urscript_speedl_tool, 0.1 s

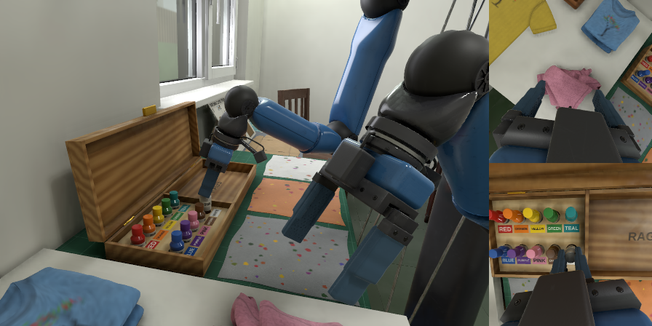R -78 307 687, -34 94 1, 4 0 100, 19. L 87 196 280, -50 85 -16, -30 0 95, 94. Base. Camera 391, 1 33 95, 100 -4 0

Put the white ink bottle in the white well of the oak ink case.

speedl(in_tool([-0.007, 0.005, 0.015, 0.00, 0.00, 0.00]), a=5) # right
rq_move(218) # right
speedl(in_tool([0.000, 0.000, 0.000, 0.00, 0.00, 0.00]), a=5) # left
rq_move(0) # left
set_base([0.000, 0.000, 0.00])
